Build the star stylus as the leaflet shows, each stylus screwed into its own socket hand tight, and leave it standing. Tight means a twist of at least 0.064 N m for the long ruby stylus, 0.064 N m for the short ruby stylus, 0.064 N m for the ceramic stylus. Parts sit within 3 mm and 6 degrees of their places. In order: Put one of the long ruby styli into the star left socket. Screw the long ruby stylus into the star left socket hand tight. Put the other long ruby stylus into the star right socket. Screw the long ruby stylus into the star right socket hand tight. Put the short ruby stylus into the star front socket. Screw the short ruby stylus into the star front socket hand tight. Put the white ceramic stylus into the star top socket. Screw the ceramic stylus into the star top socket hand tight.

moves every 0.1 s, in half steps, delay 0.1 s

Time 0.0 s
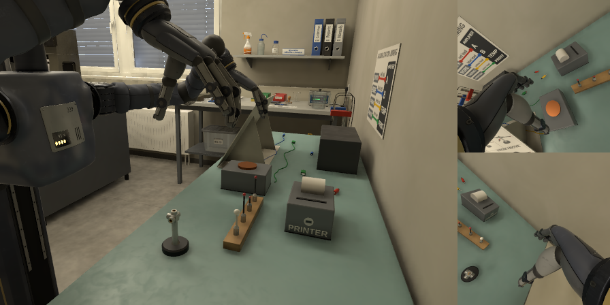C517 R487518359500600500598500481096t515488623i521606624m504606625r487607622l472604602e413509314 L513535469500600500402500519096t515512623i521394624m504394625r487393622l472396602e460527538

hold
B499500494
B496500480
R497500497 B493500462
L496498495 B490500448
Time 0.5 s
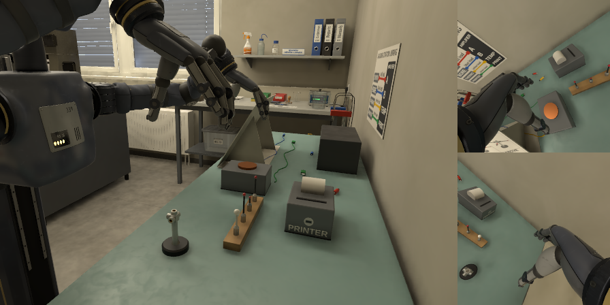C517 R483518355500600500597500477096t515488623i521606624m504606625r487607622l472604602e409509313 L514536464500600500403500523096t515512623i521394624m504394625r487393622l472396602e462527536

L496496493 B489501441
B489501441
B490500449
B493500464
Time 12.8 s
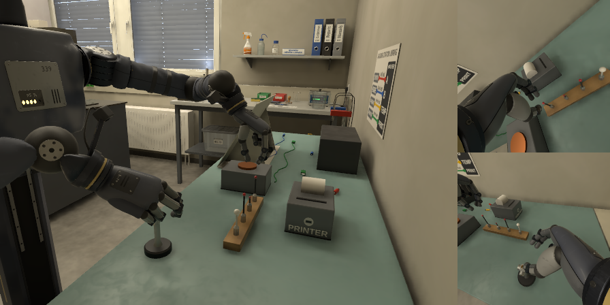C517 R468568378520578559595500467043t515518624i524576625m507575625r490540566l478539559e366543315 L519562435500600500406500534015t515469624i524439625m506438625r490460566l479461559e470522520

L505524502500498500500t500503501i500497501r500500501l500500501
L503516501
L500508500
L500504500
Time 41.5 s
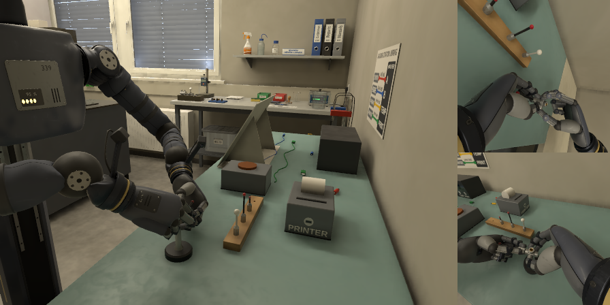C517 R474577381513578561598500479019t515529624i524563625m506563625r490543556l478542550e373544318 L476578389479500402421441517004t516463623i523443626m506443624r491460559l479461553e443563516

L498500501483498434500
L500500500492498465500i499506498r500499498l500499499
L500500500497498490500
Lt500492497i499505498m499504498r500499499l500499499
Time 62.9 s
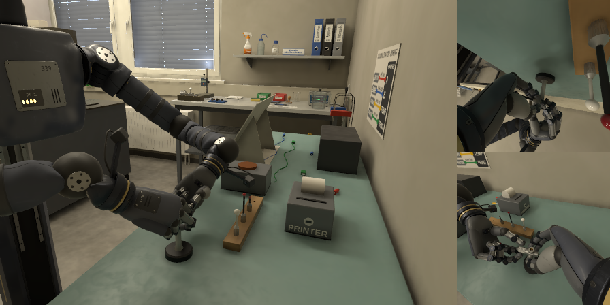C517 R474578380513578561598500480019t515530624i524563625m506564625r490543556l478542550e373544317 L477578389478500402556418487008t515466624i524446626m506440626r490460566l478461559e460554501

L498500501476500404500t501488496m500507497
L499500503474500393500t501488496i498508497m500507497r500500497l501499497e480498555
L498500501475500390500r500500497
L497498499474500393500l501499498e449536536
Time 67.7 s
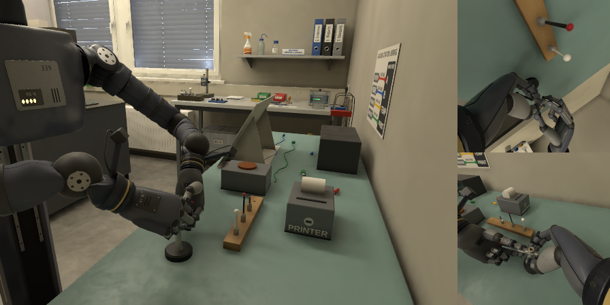C517 R474578381513578561598500480019t516530624i524564625m506564625r490543556l478542550e373544318 L477578389479501402495400501008t515465624i524442625m506441625r491460559l479461554e456554511

L499496498521502587500t500503501
Rt500514495i498493498m500495499 L499496498514502558500i500504500
L500498500504500523500t500497499i499503498m500503499r500499501
L498498501495500482500t501490497i498505497m500506498r500499498l501499498
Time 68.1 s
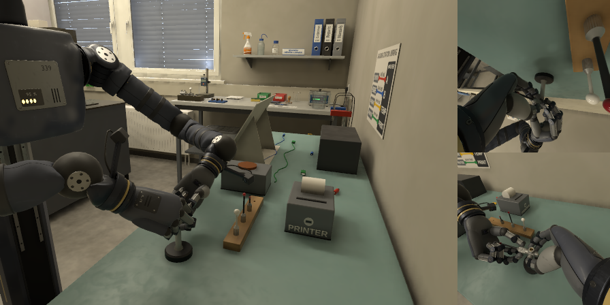C517 R474578380513578561598500480019t515530624i524563625m506563625r490543556l478542550e373543317 L477578389478501402555418487010t515467624i525444626m506440625r490460566l478461559e460553501

L498500501485500437500t501485496i498507497m500508498r500500497
L500500500478502407500t501489497m500506498r500500497l501500497
L499500503475502395500i498507498r500500497l500500498
L498500501475500390500r500500497l500500498
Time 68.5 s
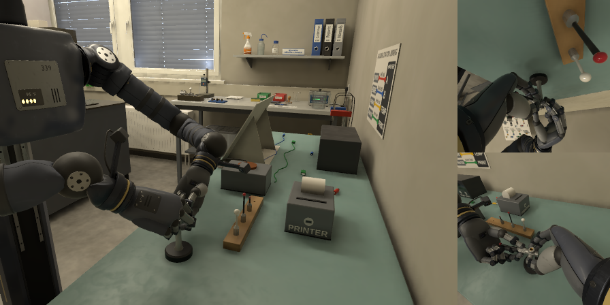C517 R474578380513578561598500480019t515530624i523564625m506564625r490543556l478542550e373544318 L477578389478501402519402495003t516462623i524445625m506443625r490460563l479460557e458554507

L497498499473500391500r500500497l500500498e454530537
L500498500473500394500t500490496r500500497l500499498e430556523
L500498500473500394500
L500500500475498397500t497490496i498509496r500499497l500499498
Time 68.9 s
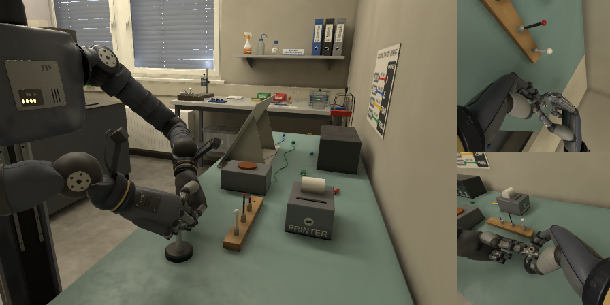C517 R474578380513578561598499479019t515530624i523564625m506564625r490543556l478542550e373544318 L477578389477501403441421513003t518462623i524444626m506443624r490460560l479460554e448560515

L500500500479498413500
L501500502485498437500t493494498i499508497m501500500l500499498
L500500500491500468500t492495498m500499500r500499499l500499498
Lt491493497
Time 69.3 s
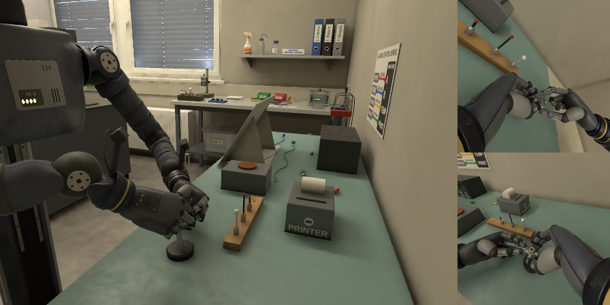C517 R474577381513578561598499479019t515530624i523564625m506564626r490543556l478542550e373544318 L476578389478502402405475521002t521462623i524443626m506446623r490459557l478459552e432571514

Lt493491497i497509497r500499499
Rt502513496m500493497 Lt495490496m501500500r500499499
L503498501501498502500t497494498i498506498
L502498499503498505500t500499499i500502499m500501500r500500501
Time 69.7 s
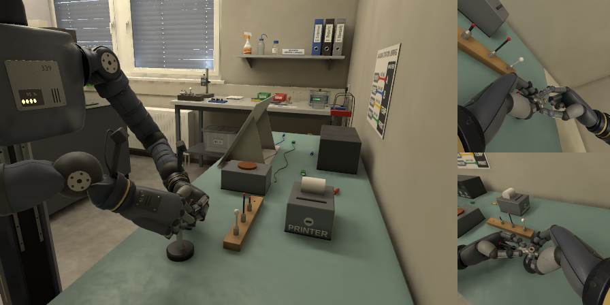C517 R474577381513578561598499479019t515530624i523564625m506564625r490543556l478542550e373544318 L476578389478501403405479522003t517462623i524443626m505446623r490458556l478458551e432572514

L502496499509496520500t501501500i501500500m500499500r500501501
L503494501516496557500t501501500i500499500
L502496499521496591500i500499500
L502498499524498608500m500499500e587442495
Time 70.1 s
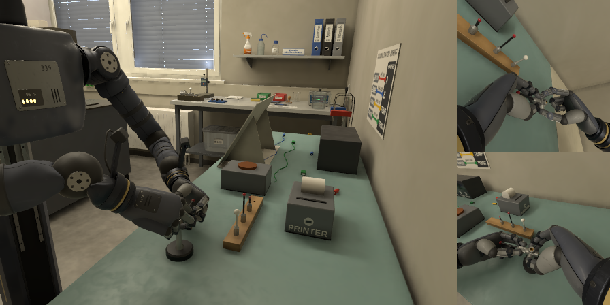C517 R474577380513578561598499479019t516530624i523564625m507564625r490543556l478542550e373544318 L477578389480503402411458517005t517465623i525443626m505445624r490458557l478458551e435570514

L500500500526498612500
L501500502526498612500
L500500500526498612500t500498500
L499498498526498612500m500502499
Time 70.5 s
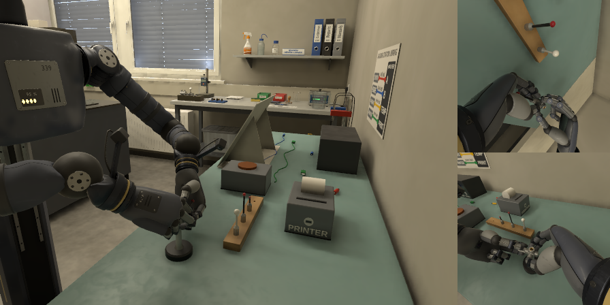C517 R474578381513578561598500479019t516530624i523564625m507564625r490543556l478542550e373544318 L477578389481503402471404503007t517465623i525442626m505443624r490459557l478458551e450560512

L499498498523500606500t498502501i499506500m501498501r500501509l501503509
L499498498520500589500t498503501
Rt500513496 L499498498515500563500i499507500
L499498498506500527500t500496499i499503498m500502499l500500502
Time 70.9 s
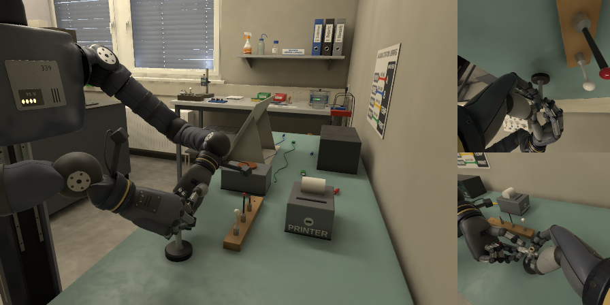C517 R474578381513578561598500480019t516530624i523564625m507564625r490543556l478542550e373544318 L477578389480503402546412488008t516466624i525445626m506440625r490460564l479461557e457558501

L500498500496502489500t500489497i498504497m500505498r500500498l500499498
L498498501486502442500t501484495i497507496m499508497r500500497l501500497
L498500501480502408500i498508497l501500497e488498552
L499500503477504394500t500489496i498509497r500500497l501500498
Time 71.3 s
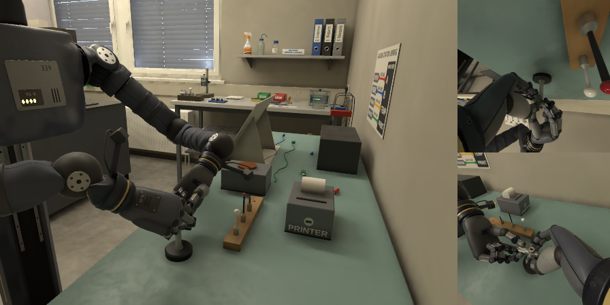C517 R474578380513578561598500480019t516530624i523564625m507563625r490543556l478542550e373544318 L477578389479503402539408489003t516462623i524445625m506441625r490460564l479461558e456558502

L499498503475504390500r500500497l500500498
L500500500475502390500t497492497i498508497m501505498l500500498
L500498500474502388500t497490497r500500497l500500498
L501498502474502388500t495493498i498507497m501502499l500499498
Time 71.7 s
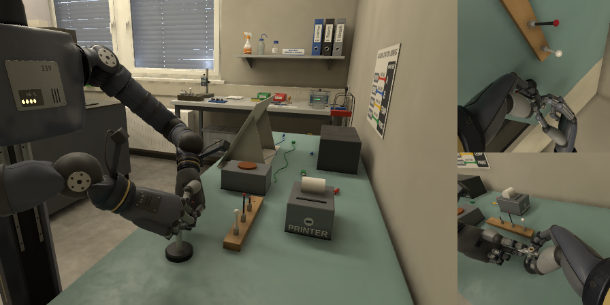C517 R474578381513578561598500479019t515530624i523564625m507564625r490543556l478542550e373544318 L477578389479503402459409506000t521460623i524445626m505445624r491460561l479461555e450560512

L501498502475502395500t493495499m501500500r500499497l500499498
L501498502479502413500t491497499m501498500l500499498
L501500502485500437500t489497499i498509497
L501500502493500467500t489496498i497510496r499499499l500499499
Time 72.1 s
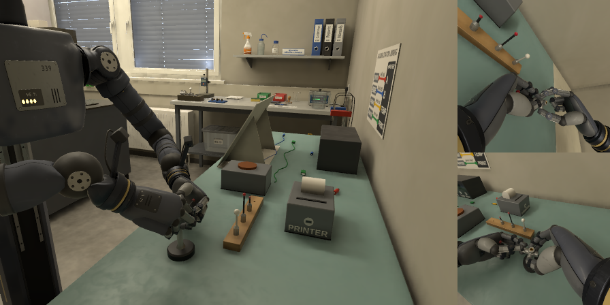C517 R474577381513578561598499479019t516530624i523564625m507564625r490543556l478542550e373544318 L476578389479503402408465519000t525458623i525443626m505449623r491459558l479460552e435570515

Lt488495498i497511496r499499499l500499499
Lt488494498i497512496m501496502
Lr500499499
L500498500t494497499i498508497m500498501
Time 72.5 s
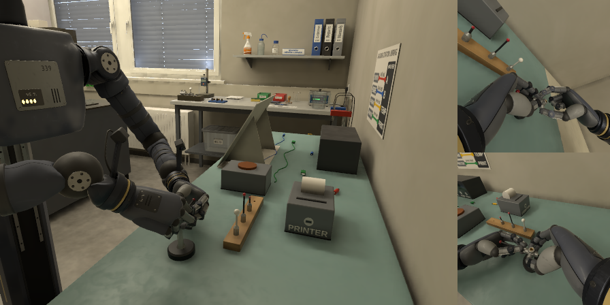C517 R474577381513578561598499479019t516530624i523564625m507564625r490543556l478542550e373544318 L476578389479504402404479520000t526457622i524443626m505450622r490458557l478459551e431572514

L503496498500508500500t498499500i499502499m500499500
L506498499501512502500t500501500i499498500r500501501
Lt499503500i500497500m500497500
L504500503503502510500t499504500i500496500m500495501
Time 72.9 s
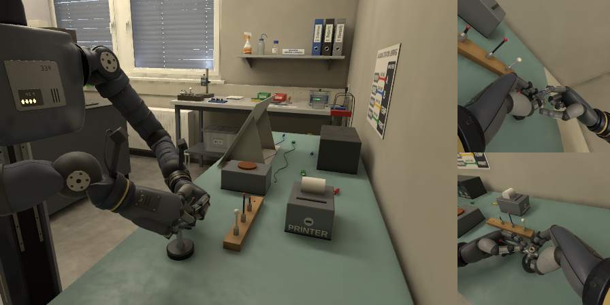C517 R474577381514578561598499479019t516530624i523564625m507564625r490543556l478542550e373544318 L477578389474504403405479524000t527457622i525442626m505450622r490458556l478458551e436569515

Rt498513497i500493499 L501498502508500527500t497507500i500493499m500491501r500500501l500501501
L502498499513498548500t492510501i499495499m501488502r500502503l500501504
L502498499520498569500t489511502m501488503r500501506l500501503e566446504
L500500500525498582500t492506502l501501506
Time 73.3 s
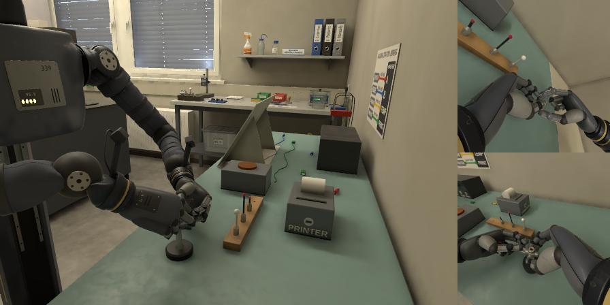C517 R474578381513578561598500479019t515530624i524563625m507564625r490543556l478542550e373544318 L477578389474503404411460523010t524464623i524436625m505442623r490459558l478459552e442564516

L501502502527496586500m500498501r500501503e573432491
L500502500526496588500t498499500i500501500r500500502l501501504
Rt501514496 L500502500526498588500r500500502l500500502
L500500500526498588500t499500500m500501500
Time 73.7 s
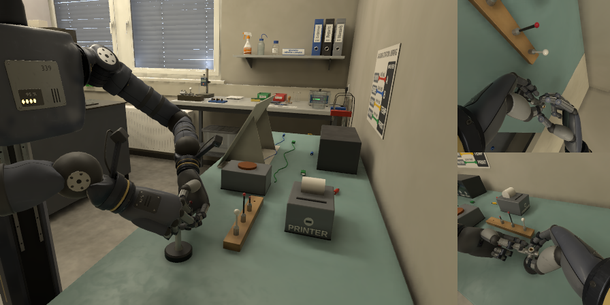C517 R474578381513578561598500479019t515530624i524563626m507564625r490543556l478542550e373544318 L478578389475504403454412509020t516470624i524436625m506435625r490461563l479461558e457551515

L500500500526498588500r500500502l500500501
L499500498523500581500
L499498498516500557500
L499498498510500534500
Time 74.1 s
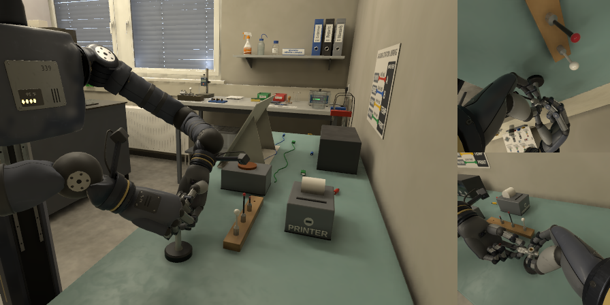C517 R474578381513578561598500480019t515530624i524563626m507564625r490543556l478542550e373544318 L478578389474504403517402491019t515470624i524436625m506436625r490460566l479461560e463548507

hold
hold
L500500500500500500500
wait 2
L500502500
Rt502513496 Lm501501500
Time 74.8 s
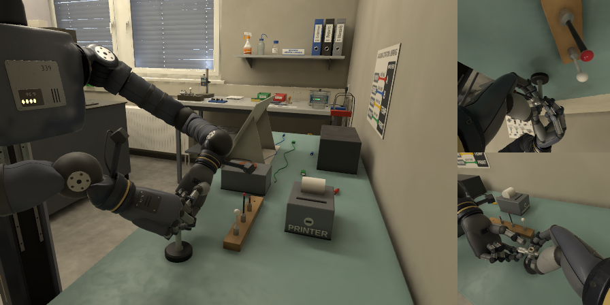C517 R474578381513578561598500480019t515530624i524563626m507564625r490543556l478542550e373544318 L477577389474504404532406487019t515470624i524436625m506436625r490460566l479461560e463548504

hold
hold
L497504504497492502500t500495500i500504500
L494506506492484502500m499500500
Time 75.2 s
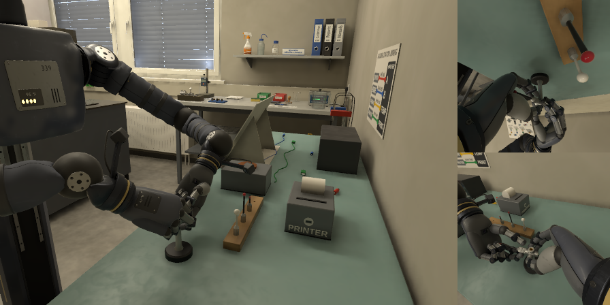C517 R474578380513578561598500480019t515530624i524563626m507564625r490543556l478542550e373544318 L477578389474504403532406488019t515470624i524437625m507436625r490460566l479461560e463548504

L493504504492488502500t500495500i500505500
L497500502496496497500t500495500i500505500
L500498500498500492500t500495500i500505500
L500500500497500486500t500495500i500503500
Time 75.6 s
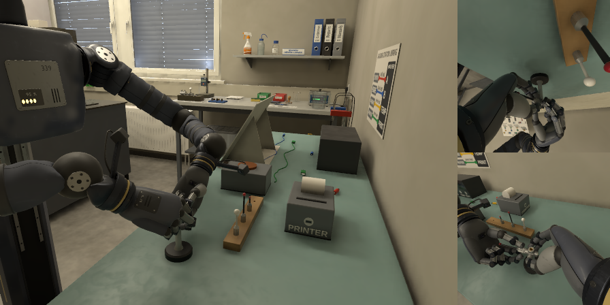C517 R474578381513578561598500480019t515530624i524563626m507564625r490543556l478542550e373544318 L477578389481500402532405494010t515464625i524442626m506437625r490460566l479461560e461550508

L500500500494500478500t500497499i499502499m500501500
L498500501495500471500t501492497i499504498m500504499r500499498l500500498
L497502499493500467500t501486494i498507497m500507497r500500497
L498502501493500467500t501485494i499508497l501500497
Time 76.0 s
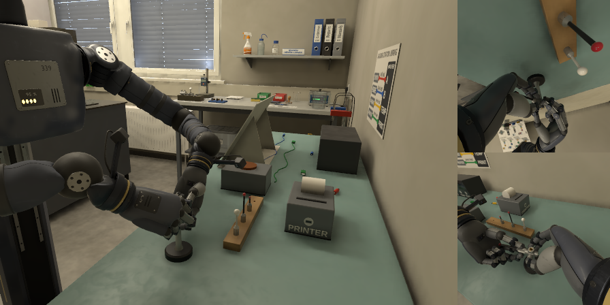C517 R474578381513578561598500480019t515530624i524563626m507564625r490543556l478542550e373544318 L477578389481500402514401498006t516462624i524443625m506439625r490460565l479461559e460550510

L498502501494500469500t501483493i498508497m500505498r500500497
L498502501494500469500t501482493i498508497m500505498r500500497l501499497
L499504503494500469500i498508497m500506498r500500497
L501504502493500467500t501482493i499509497r500500497l500500498e495500512
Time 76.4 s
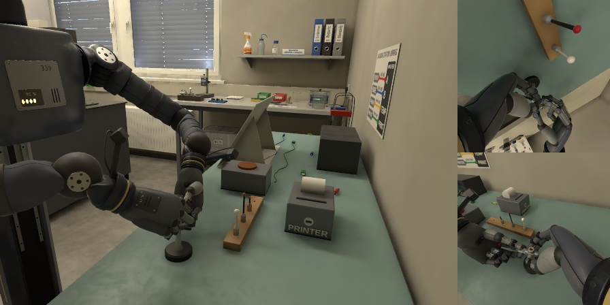C517 R474578381513578561598500480019t515530624i524563626m507564625r490543556l478542550e373544318 L477578389481499402489401503003t516461624i523445625m506441624r490460561l479460555e459550513

L500502500495500466500r500500497l500500498
L501502502496498468500t499481492l500500498
L501502502494498469500
L501504502493500467500r500499499l500499498
